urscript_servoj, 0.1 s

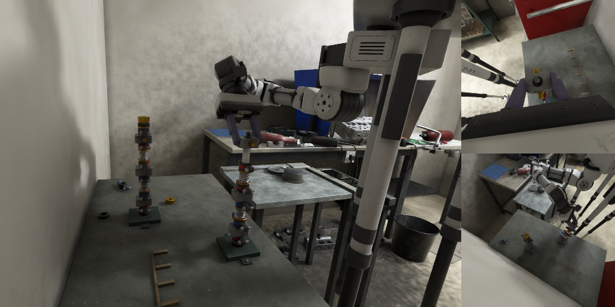R joints 38 90 -78 136 -51 63 -44, 407 268 1056, -52 48 -71, 67 74 0, 47. Torso joints 669. Base. Camera 194 814 1167, 41 -88 -25, -90 -44 8
servoj([0.6664, 1.5768, -1.3617, 2.3811, -0.8986, 1.1064, -0.7647])
rq_move(145)
set_torso([0.669])
set_base([0.000, 0.000, 0.0000])

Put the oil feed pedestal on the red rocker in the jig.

servoj([0.6712, 1.5552, -1.4232, 2.3920, -0.9506, 1.0851, -0.7795])
rq_move(169)
set_base([0.000, 0.000, 0.0001])
